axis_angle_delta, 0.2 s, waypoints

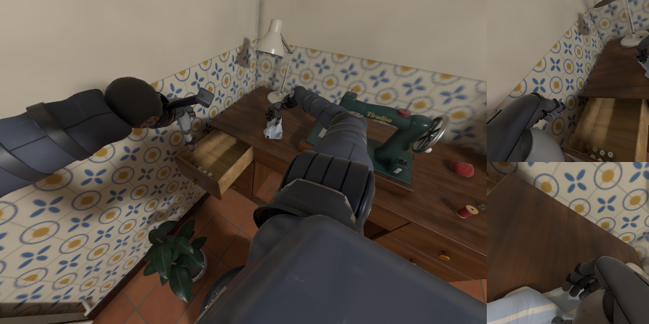R 398 -774 802, 1 -1 -100, 95 -31 1, 36, tips 15 21 124, 21 72 125, 4 72 126, -12 73 122, -28 75 109. L 431 -283 1048, 6 -22 -97, -68 70 -20, 96, tips 15 12 123, 21 -106 124, 4 -106 125, -13 -107 122, -28 -104 102. Camera 95 -64 1348, 37 -53 -76, -82 -58 0

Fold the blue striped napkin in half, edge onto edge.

right position: 0.0 0.1 -1.3; gripper: 3.6; thumb: 0.0 0.0 0.0; index: 0.0 0.0 0.0; middle: 0.0 0.0 0.0; ring: 0.0 0.0 0.0; little: 0.0 0.0 0.0
left position: 0.0 0.0 0.0
